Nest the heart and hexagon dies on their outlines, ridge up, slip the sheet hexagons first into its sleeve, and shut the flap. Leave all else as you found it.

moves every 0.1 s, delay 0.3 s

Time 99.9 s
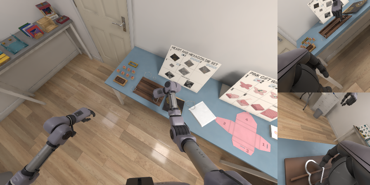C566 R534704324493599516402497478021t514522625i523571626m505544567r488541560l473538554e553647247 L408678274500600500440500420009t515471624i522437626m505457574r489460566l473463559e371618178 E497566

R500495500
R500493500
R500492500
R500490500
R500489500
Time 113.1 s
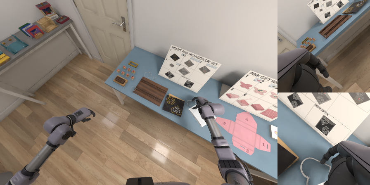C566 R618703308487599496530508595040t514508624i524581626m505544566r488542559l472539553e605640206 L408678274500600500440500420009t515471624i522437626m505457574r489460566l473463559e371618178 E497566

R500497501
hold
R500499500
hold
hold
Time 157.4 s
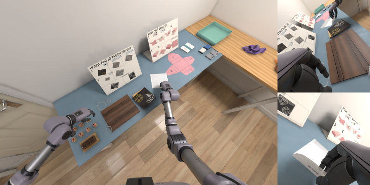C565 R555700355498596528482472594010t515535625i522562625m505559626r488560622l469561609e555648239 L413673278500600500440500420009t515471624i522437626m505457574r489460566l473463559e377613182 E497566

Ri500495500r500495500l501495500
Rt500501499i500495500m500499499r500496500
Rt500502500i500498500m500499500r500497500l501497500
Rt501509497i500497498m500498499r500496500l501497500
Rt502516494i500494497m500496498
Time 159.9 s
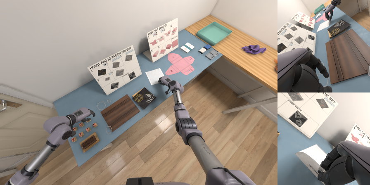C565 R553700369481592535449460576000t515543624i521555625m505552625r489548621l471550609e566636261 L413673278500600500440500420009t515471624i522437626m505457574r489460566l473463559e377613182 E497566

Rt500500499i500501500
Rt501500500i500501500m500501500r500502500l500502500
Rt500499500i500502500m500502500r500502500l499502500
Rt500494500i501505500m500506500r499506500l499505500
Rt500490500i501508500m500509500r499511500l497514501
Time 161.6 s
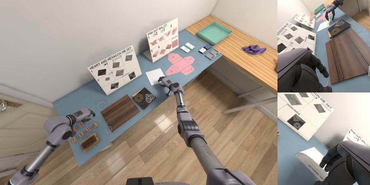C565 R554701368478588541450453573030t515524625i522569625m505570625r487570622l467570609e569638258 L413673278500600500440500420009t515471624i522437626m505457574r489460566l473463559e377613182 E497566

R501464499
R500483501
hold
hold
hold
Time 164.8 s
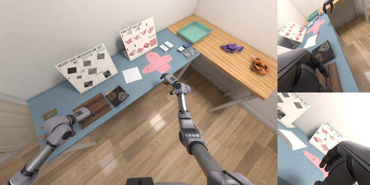C566 R557683364478588541451453573030t515524625i522569625m505570625r487570622l467570609e572644248 L414673279500600500440500420009t515471624i522436626m505457574r489460566l473463559e377613183 E497566

Lt501529496i503475496
hold
hold
hold
hold
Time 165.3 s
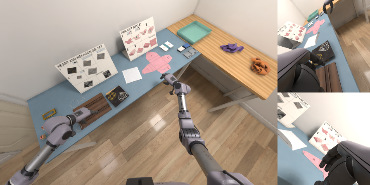C566 R557683364478588541451453573030t515524625i522569625m505570625r487570622l467570609e572644248 L414673279500600500440500420067t515509624i526397625m505457574r489460566l473463559e377613183 E497566

hold
R505493484497499499500 L485507515500492500500t500491502i500506501
R511486468495498497500 L471514530500483500500t500487502i499509501
R516486458493497496500 L466518536500479500500t500486501i499511501
R516488454492497496500 L464518537500479500500t500488495i499510500
R516491454492496496500 L464518537500480501500t500489490i499510495
R516492452492496496500 L463518537500479501500t500490486i499510490
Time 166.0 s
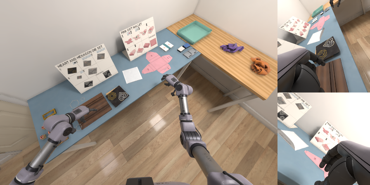C566 R559680358479590538449457574030t515524625i522569625m505570625r487570622l467570609e574646243 L408676285500600500449500414061t515505624i525401626m505457574r489460566l473463559e381620185 E497566

R517493453492496496500 L465519537500479501500t500491489i500509487
R516493452492497496500 L464519537500479501500t500491493i500509489
R516494452491497495500 L465519537500479501500t500496498
R516495452491496495500 L467519535500480501500t500497499
R517495452492496496500 L469519533500482502500i500503500
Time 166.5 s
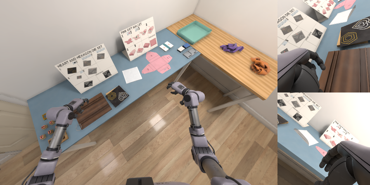C566 R568675334485596525442471576030t515524625i522569625m505570625r487570622l467570609e588647225 L389686304501600499484500401033t516486611i524419616m505457574r489460566l473463559e394635200 E497566

R517496452492496496500 L471518530500484502500t500497499i500503499m500500499r500500499
R516497454492497495500 L475519525500485501500t500499500i500501500m500500501r500499500
R515499456492497496500 L479518521501488501500i500501500m500500499r500499500
R514502459493497496500 L487512513501492502500t500499500i500502500m500500498r500500498l500499498
R512504465494497497500 Lt500501500i500501500m500499500r500501500l500499500
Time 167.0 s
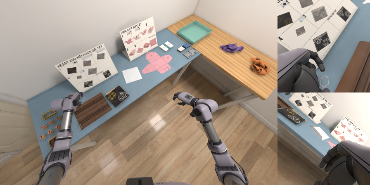C566 R577673308493599511435487575030t515524625i522569625m505570625r487570622l467570609e610636207 L372696321502600499517499402023t516480608i523427610m505456574r489460566l473463559e404639223 E497566

R507504478496498498500 L499500501t500501500m500500501l500500501
hold
L499500501500500500500
hold
hold
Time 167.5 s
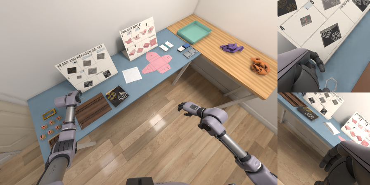C566 R583673289500600500431500573030t515524625i522569625m505570625r487570622l467570609e630614198 L367701327501600499529499404022t516479608i523428609m505456574r489460566l473462559e407638232 E497566

L499508499
L498516499500499501500
L499518499
L500513499
L500509500
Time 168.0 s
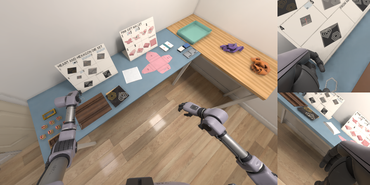C566 R583673289500600500431500573030t515524625i522569625m505570625r487570622l467570609e630613198 L366702327501600499529499404022t516480608i523428610m505456574r489460566l473463560e408638233 E497566

L500508500500500500500
hold
Li500499501
R500500499 L501503499t500498501i500501501
Lt500495501i500504501
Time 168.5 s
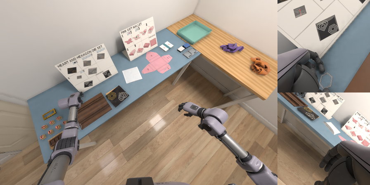C566 R583673289500600500431500573030t515524625i522569625m505570625r487570622l467570609e630613198 L366709327500600500530500405022t516480608i523429609m505456574r489460566l473463560e410638235 E497566

hold
Lt500496500i500504500
Li500505500
Lt500498500
Lt500501500i500501500l500500499
Lt500499499i500501499m500500497r500499498l500500498
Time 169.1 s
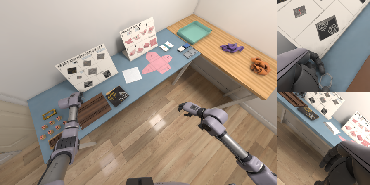C566 R583673289500600500431500573030t515524625i522569625m505570625r487570622l467570609e630613198 L366709327500600500530500404016t516476608i523433609m505456574r489460566l473463560e410638236 E497566

Lt500497499i500503499r500500497l500500497
Lm500500497r500500497
Lt500498500m500500497r500500497l500500498
L500502498
hold
L500501498m500500499r500499499l500499499
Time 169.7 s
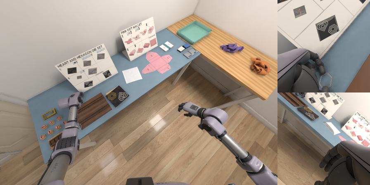C566 R583673289500600500431500573030t515524625i522569625m505570625r487570622l467570609e631613198 L366709327500600500530500405016t516476608i523434609m505456571r489460563l473463557e410638236 E497566

hold
L500500498
hold
L500499499
hold
L500498500
L500498500
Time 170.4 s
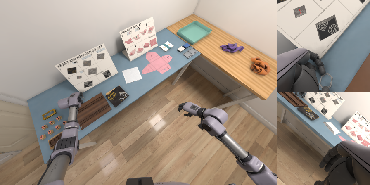C566 R583673289500600500431500573030t515524625i522569625m505570625r487570622l467570609e631613198 L366708327500600499530499405016t515476609i523434610m505456568r488459560l473462555e409638235 E497566

L500497500
L500496500
L500495501
L500493501
L500492500
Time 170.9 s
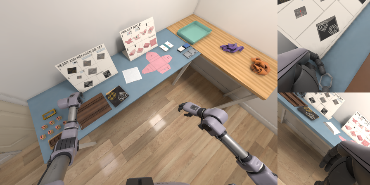C566 R583673289500600500431500573030t515524625i522569625m505570625r487570622l467570609e631613198 L366708327500600499530499404016t515476609i523434610m505456568r488459560l473462555e409638235 E497566

L500491499
L500492500
L500493500
L500494500
L500496500
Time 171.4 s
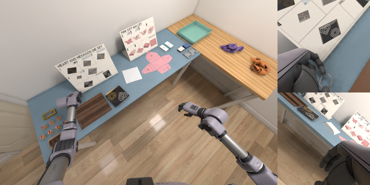C566 R583673289500600500431500573030t515524625i522569625m505570625r487570622l467570609e631613198 L366704327500600499530499405016t515476609i523434610m505456568r488459560l473462555e408638233 E497566

hold
hold
hold
L504499500500502500500
L508499501500505500500
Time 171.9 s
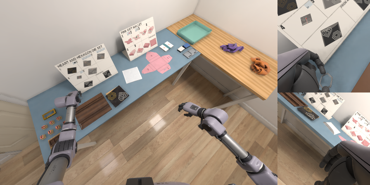C566 R583673289500600500431500573030t515524625i522569625m505570625r487570622l467570609e630613198 L366701327500600499530499404016t515476609i523434610m505456568r488459560l473462555e407638232 E497566

L516499502500509500500
L523499503500513500500
L531499503500516500500
L537500503499517499500
L542500504500516499500
L544499505500514499500
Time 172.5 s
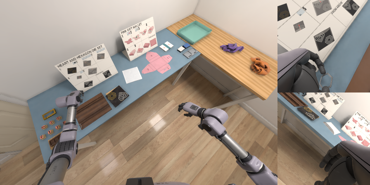C566 R583673289500600500431500573030t515524625i522569625m505570625r487570622l467570609e630613198 L372701328500600499518499402016t515476609i523434610m505456568r488459560l473462555e408639231 E497566

L547500505500511500500
L547499505500508500500
L546499504
L547499505
L547500505
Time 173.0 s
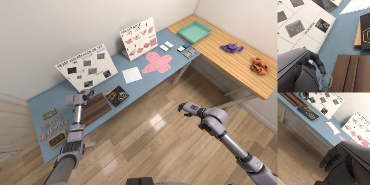C566 R583673289500600500431500573030t515524625i522569625m505570625r487570622l467570609e630613198 L394700330499600499491499400016t515476609i523434610m505456568r488459560l473462555e417643231 E497566

L546500505
L544499504
L541499504
L534499504
L527499504
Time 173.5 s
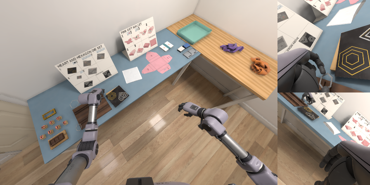C566 R583673289500600500431500573030t515524625i522569625m505570625r487570622l467570609e630613198 L418700332500600499488499401016t515476609i523434610m505456568r488459560l473462555e434648231 E497566

L519499502
L511500501
L505503500
L502506501
L500507500
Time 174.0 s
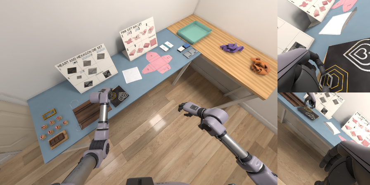C566 R583673289500600500431500573030t515524625i522569625m505570625r487570622l467570609e630613198 L434699334500600499488499401016t515476609i523434610m505456568r488459560l473462555e447649232 E497566

L500507500
hold
hold
hold
L501504500
